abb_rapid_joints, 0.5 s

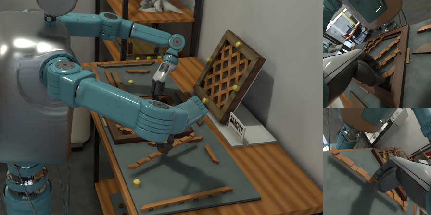R joints 100 60 -107 104 123 -60 -80, 425 -230 59, 0 0 -100, -32 95 0, 11, tips 15 32 124, 21 58 126, 4 59 125. L joints 94 15 -96 43 125 -93 -112, 556 125 65, 0 0 -100, 74 67 1, 26, tips 16 -26 125, 21 -67 126, 4 -67 126. Torso joints 221. Base. Camera -177 -1454 965, 38 79 -48, 92 -39 8
T_ROB_R: MoveAbsJ [99.8,60.5,-107.4,104.3,122.8,-59.6,-80.3], vmax, fine, tool0;
T_ROB_R: g_MoveTo 11.3;
T_ROB_R: Set_thumb [14.9,32.3,124.5];
T_ROB_R: Set_index [20.9,58.0,126.2];
T_ROB_R: Set_middle [4.3,59.3,125.0];
T_ROB_L: MoveAbsJ [93.6,14.6,-95.5,42.8,124.5,-92.5,-112.0], vmax, fine, tool0;
T_ROB_L: g_MoveTo 26.0;
T_ROB_L: Set_thumb [15.7,-26.2,124.9];
T_ROB_L: Set_index [21.4,-67.2,126.0];
T_ROB_L: Set_middle [4.1,-67.3,125.6];
Set_torso [221.2];
Set_base [0.0,0.0,0.0];

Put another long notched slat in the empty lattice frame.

T_ROB_R: MoveAbsJ [109.5,52.4,-115.3,117.2,103.5,-36.8,-29.9], vmax, fine, tool0;
T_ROB_R: g_MoveTo 0.0;
T_ROB_R: Set_thumb [16.1,46.2,120.1];
T_ROB_R: Set_index [20.2,48.0,122.8];
T_ROB_R: Set_middle [4.4,55.4,123.2];
T_ROB_L: MoveAbsJ [97.7,40.7,-98.4,76.3,127.1,-70.5,-83.2], vmax, fine, tool0;
T_ROB_L: g_MoveTo 25.7;
T_ROB_L: Set_thumb [15.8,-26.3,124.9];
T_ROB_L: Set_index [21.4,-67.8,126.0];
T_ROB_L: Set_middle [4.1,-67.6,125.6];
Set_torso [219.2];
Set_base [0.1,0.0,0.0];
